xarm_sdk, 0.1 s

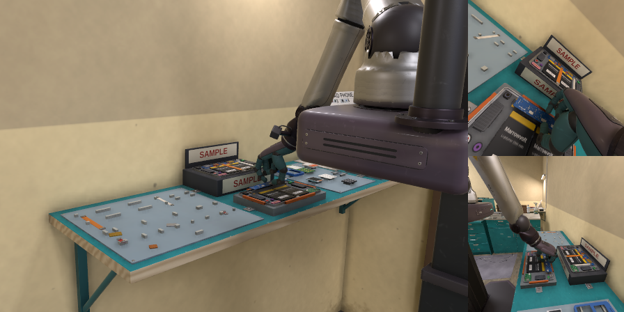R 493 -188 29, 0 0 -100, 100 0 0, 10, tips 17 29 107, 18 64 108, 6 45 63, -10 43 56, -22 42 51. Base. Camera -255 677 355, 70 -68 -21, -69 -72 3
arm.set_servo_cartesian([493.2, -187.6, 29.2, 179.9, 0.0, 89.9])
arm.set_gripper_position(89)
arm.move_thumb(17.2, 29.0, 106.8)
arm.move_index(17.6, 63.6, 108.0)
arm.move_middle(6.3, 44.6, 62.8)
arm.move_ring(-10.0, 43.1, 56.0)
arm.move_little(-21.9, 42.0, 50.7)
base.move(0.0, 0.0, 0.0)

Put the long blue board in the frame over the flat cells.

arm.set_servo_cartesian([493.0, -186.8, 23.6, 179.9, 0.0, 89.7])
arm.set_gripper_position(0)
arm.move_thumb(16.9, 35.0, 103.8)
arm.move_index(18.8, 55.5, 104.3)
arm.move_middle(6.3, 44.7, 62.7)
arm.move_ring(-10.2, 42.6, 55.9)
arm.move_little(-21.5, 42.0, 50.6)
base.move(-0.1, 0.1, 0.0)
